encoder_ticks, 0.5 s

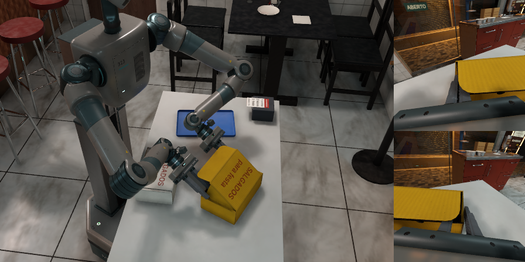R joints 72 26 -125 124 -5 -96 125, 577 -112 103, 86 1 -50, -3 -100 -6, 28. L joints 61 29 -112 122 -10 -96 113, 583 106 101, 88 2 -48, 5 -100 5, 2. Torso joints 810. Base. Camera 1092 -991 1371, -40 62 -67, 83 55 0
2868,2344,623,3463,1993,958,3466,28,2747,2374,771,3439,1932,951,3334,2,810,0,0,2048

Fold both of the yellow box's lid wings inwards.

2882,2453,639,3586,1978,974,3363,28,2749,2377,775,3440,1947,960,3333,0,809,0,0,2048
